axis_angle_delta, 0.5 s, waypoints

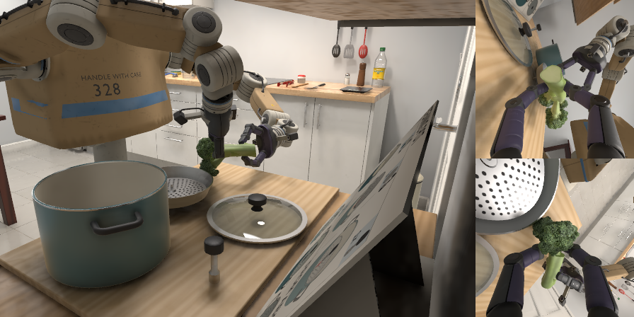R 426 -29 106, -37 45 -81, -62 53 57, 9, tips 0 -13 145, 0 12 146. L 469 36 94, 0 -100 3, -24 3 97, 21, tips 0 20 146, 0 -17 146. Base. Camera 870 -644 341, -50 80 -32, 85 53 2

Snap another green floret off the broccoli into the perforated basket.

right position: -0.5 -1.3 0.1; rotation: -0.12 0.99 -0.07 0.5; gripper: 0.0; thumb: 0.0 3.0 -1.8; index: 0.0 -4.1 -2.7
left position: 0.7 1.0 -0.3; rotation: 0.53 -0.18 0.83 1.3; gripper: 0.0; thumb: 0.0 -3.4 -1.7; index: 0.0 4.1 -2.4
base: 0.0 0.0 0.0
